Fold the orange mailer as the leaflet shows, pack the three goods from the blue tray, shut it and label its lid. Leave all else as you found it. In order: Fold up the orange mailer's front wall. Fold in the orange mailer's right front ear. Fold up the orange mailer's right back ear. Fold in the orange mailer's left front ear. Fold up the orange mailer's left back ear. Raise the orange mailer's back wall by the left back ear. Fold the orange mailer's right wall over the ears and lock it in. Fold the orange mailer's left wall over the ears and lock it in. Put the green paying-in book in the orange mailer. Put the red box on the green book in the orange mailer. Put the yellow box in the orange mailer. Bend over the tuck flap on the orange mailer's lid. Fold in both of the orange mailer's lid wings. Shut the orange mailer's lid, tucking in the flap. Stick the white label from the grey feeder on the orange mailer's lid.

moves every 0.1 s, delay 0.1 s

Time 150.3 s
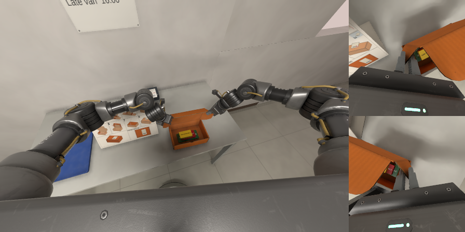C554 R559657372466590527570504572011e626572316 L493658358520590539593495464011e418593320 E496554

R488502487499523515500 L517502492505478486500
R488503487500521517500 L517502493506479485500e499531482
R488504487500516520500 L515503494507483483500e487531477
R489504489500511521500 L513504495509488481500e474524476
R493507488502505519500 L510507492510495483500
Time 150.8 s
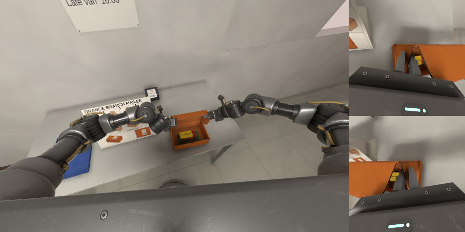C554 R554658366454579540586528543012e634580306 L500659355526579555596471496013e418604313 E496554

R495511486504498516500 L509510489510502488500
R497515485507494513500 L508514486510505492500
R498518485508494510500 L507517486511505494500
R498521486509495508500 L507519487512505496500
R498523487510496507492 L505521489513505498500
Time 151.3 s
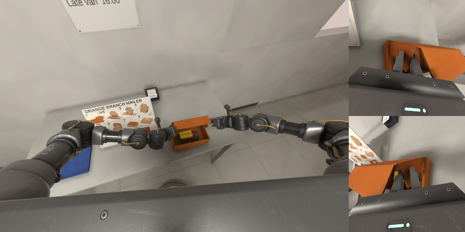C553 R555663360438562548578541548017e641588294 L503663349537562569590459488018e408607310 E496554

R497524488511496506500 L504522492513504499500
R498524489512497505500 L504522493514503500500e523527485
R498524490513497505500 L504522492515503501500e521535475
R498524490514496505500 L504521492516502501500e518536469
R498522491513496504500 L503520493515502501500e514532468
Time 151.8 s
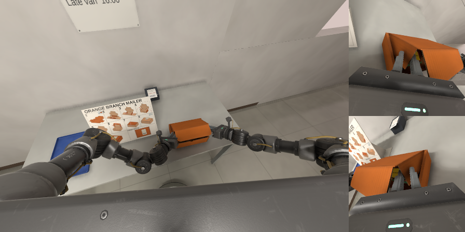C554 R556673354433545559574534558017e640599284 L504673343538546581591466477018e419617304 E496554

R497519494511497503500 L502516495512503501500e509523474
Le500513484
R496499500497497501500 L501497501497503498500e487501496
R495490503490497499500 L500487504490502497500e477491506
R495485505487497498500 L500482506488503496500
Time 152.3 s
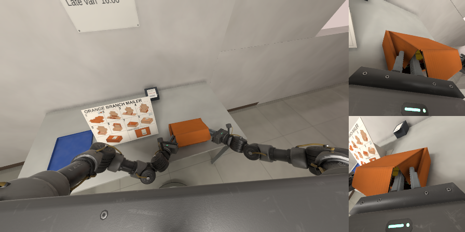C554 R556677352432538563574530561016e636606280 L504677341537539585592470474018e423628292 E496554

R495483506488497498500 L500481508489503496500
R495483507488497498500 L501481508489503496500
R495484506489497499500 L501482508490502496500
R495487505492497500500e501484514 L501485507493502496500
R496492504494497500500 L501490505496503497500
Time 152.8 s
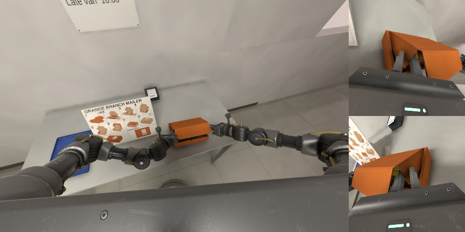C554 R555669356435554553575539553016e641595286 L504669345538554575590461482018e412619299 E496554

R496496502 L501494503498503498500
hold
hold
hold
R497500499500498502517 L502499500502502498515
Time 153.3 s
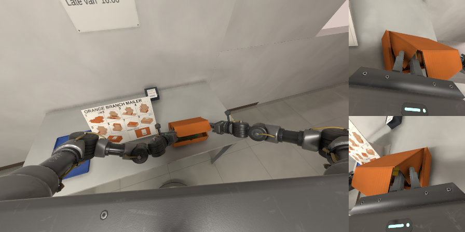C554 R555667357435557550576540552016e641592289 L503668346539557572590460483018e409616300 E496554

hold
hold
hold
hold
hold
